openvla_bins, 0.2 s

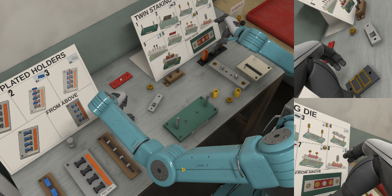R 289 -263 1220, -37 19 91, 7 -97 24, 96, tips 15 -12 123, 21 106 124, 4 106 125. L -99 53 1130, 2 59 81, -19 79 -58, 64, tips 15 -8 124, 21 -86 126, 4 -86 125. Base. Camera 1006, -2 -59 -81

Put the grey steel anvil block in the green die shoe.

128 128 128 128 128 128 255 128 128 128 128 128 128 128 128 128 130 135 140 128 124 122 171 128 128 128 128 128 128 128 128 128 128 128 128
